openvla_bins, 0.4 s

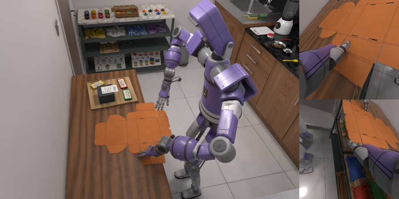R 119 11 1758, 6 62 78, -44 72 -54, 29, tips 56 104 74, 26 143 97, 5 153 102, -17 144 98. L 42 345 1366, 24 74 63, 86 15 -50, 29, tips 56 -104 74, 26 -140 101, 4 -155 100, -17 -145 97. Base. Camera 2030, 2 -74 -67

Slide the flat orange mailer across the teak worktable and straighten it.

111 125 130 128 119 119 78 128 128 128 128 129 128 128 128 128 128 126 130 139 127 129 128 117 119 71 128 128 128 128 130 130 128 129 129 128 128 128 128 128 128
